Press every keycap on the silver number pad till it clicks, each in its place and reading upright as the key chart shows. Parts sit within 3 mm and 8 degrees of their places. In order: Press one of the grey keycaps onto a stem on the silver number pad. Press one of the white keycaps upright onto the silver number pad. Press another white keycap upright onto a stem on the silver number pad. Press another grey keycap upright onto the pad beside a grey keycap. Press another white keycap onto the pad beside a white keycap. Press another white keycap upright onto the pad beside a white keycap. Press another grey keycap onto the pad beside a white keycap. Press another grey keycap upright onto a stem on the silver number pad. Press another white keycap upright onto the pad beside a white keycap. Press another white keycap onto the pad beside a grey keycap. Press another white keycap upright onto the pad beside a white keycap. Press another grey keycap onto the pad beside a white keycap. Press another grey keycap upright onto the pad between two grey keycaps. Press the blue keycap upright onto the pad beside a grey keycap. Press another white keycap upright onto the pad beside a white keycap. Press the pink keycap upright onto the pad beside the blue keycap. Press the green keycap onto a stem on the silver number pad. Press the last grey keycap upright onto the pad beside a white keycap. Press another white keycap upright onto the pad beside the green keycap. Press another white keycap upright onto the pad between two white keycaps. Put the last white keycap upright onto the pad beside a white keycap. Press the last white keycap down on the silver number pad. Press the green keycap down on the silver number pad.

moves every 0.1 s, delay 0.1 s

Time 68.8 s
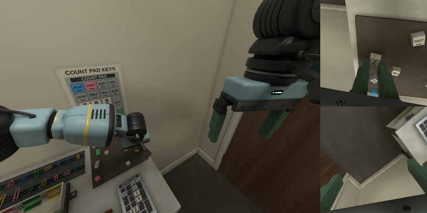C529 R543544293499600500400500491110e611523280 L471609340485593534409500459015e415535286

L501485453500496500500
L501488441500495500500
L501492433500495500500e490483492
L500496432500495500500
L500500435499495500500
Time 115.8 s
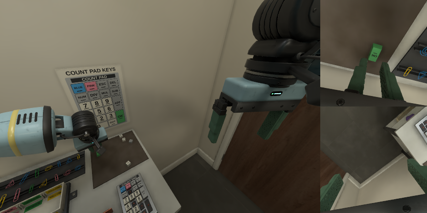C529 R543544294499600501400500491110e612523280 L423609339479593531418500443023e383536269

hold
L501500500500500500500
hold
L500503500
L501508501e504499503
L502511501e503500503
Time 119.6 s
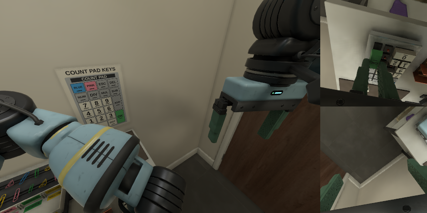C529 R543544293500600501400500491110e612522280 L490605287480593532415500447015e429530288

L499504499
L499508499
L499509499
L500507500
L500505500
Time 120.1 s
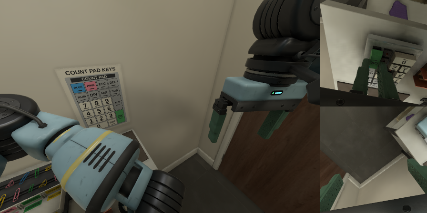C529 R543544293500600501400500491110e612522280 L489608287480593531415500447015e429532288

L500504500
hold
hold
L500501500500499500508
hold
hold
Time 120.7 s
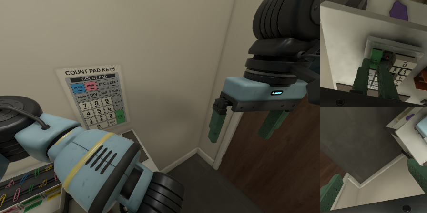C529 R543544293500600501400500491110e612522280 L490609287480593531416500447020e430533288

hold
hold
L500495500
L499491501
L496490507500496500500
L492492516500491500500
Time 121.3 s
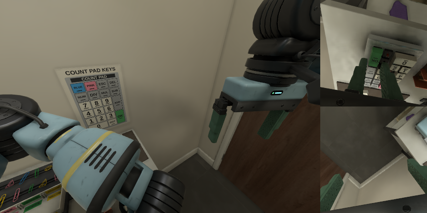C529 R543544293499600501400500491110e612522280 L489608287480593531416500446023e429532288

L486493530500488500500e487495497
L480494542500485500500
L475496552500483500500
L471498559500482500500
L469499565500481500500
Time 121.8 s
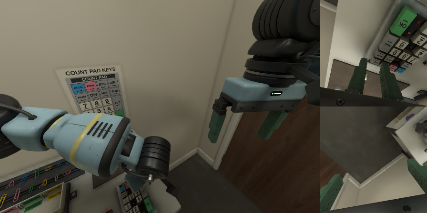C529 R543544294500600501400500491110e612523280 L481604305473593525431500428023e422531287

L469500566501481500500
L470502564501482501500
L472503560501482501500
L476505552501484500500
L479507545501486500500
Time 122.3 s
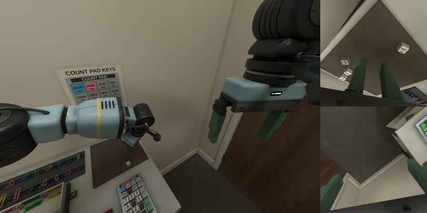C529 R543544294500600501400500491110e612523280 L465605340466593514461499408023e422537288

L484509534501487500500
L490511524501489501500
L495509514501493501500
hold
hold
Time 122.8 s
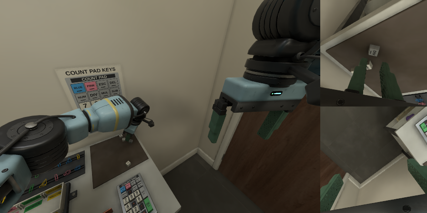C529 R543544294500600501400500491110e612523280 L457609356463593506482500402023e434545290

hold
L502505500
L503510501500501500500
L502511501
L501508500
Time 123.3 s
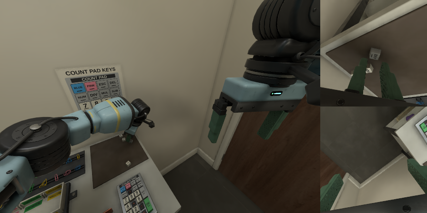C529 R543544294500600501400500491110e612523280 L458612357463593507482500402023e435547290

L501504500
hold
hold
hold
L500500500500500500489
hold
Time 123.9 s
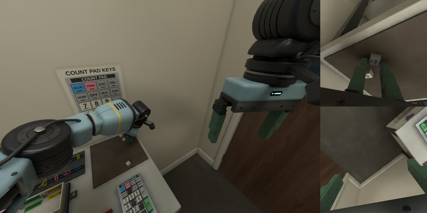C529 R543544294500600501400500491110e612523280 L458614357463593507482500402023e436548290

hold
hold
L500497500
L500492500
L500488498500505500500
L502487493500515500500
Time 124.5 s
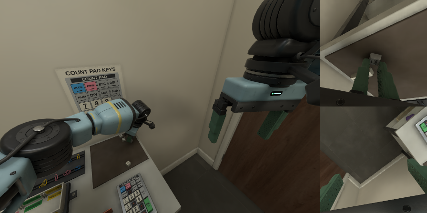C529 R543544294500600501400500491110e612523280 L458612357463593507482500402015e435547290

L504488487500525500500e469479496
L506490480499530500500e464477492
L507491474499533500500
L509492468499537500500
L511493462499540499500
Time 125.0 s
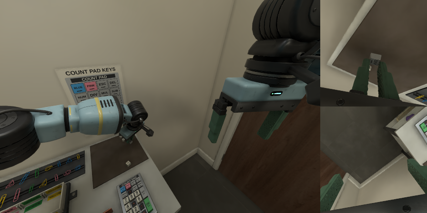C529 R543544294499600501400499491110e612523280 L460606348470593523440500420015e419537287

L513494456499544499500
L515495451500548500500
L516497448500550500500
L516498448499549500500e468494481
L515500450499548500500
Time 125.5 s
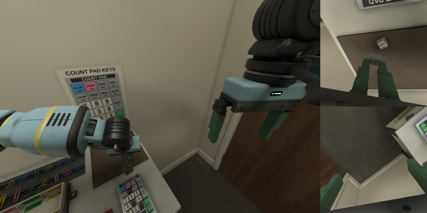C529 R543544294499600501400499491110e612523280 L467603324497592538400500493015e398532278

L514501453499546500500
L512503459499542500500
L510505465499538500500e487501490
L507507474499533500500e491503493
L505507484500526500500e494505496
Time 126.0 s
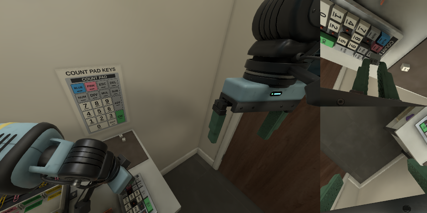C529 R543544294499600500400500491110e612523280 L474604300526593527427500569015e387531270

L502504493500515500500
L501502498
hold
L500500500
L499500500
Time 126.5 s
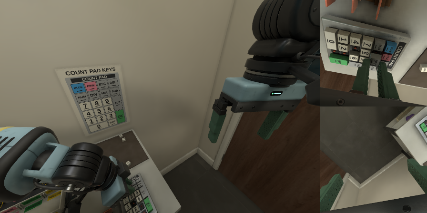C529 R543544294499600501400500491110e612523280 L475605295532593520447500585015e385533269

L499503500499499500500
L500507501
L500507501500499500500
L500506501
hold
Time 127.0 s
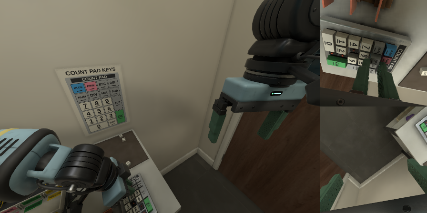C529 R543544294500600501400500491110e612523280 L475608296532593520446501584015e385534270

hold
hold
L500500500500500500504
hold
hold
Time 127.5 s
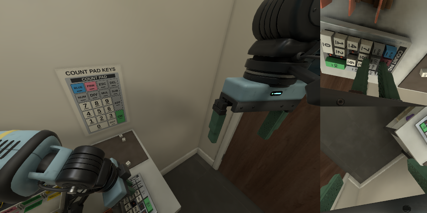C529 R543544294500600501400500491110e612523280 L475608296532593520445500584019e385535270

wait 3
L500498500
L499496501
L497497506
L495500510
L496504508
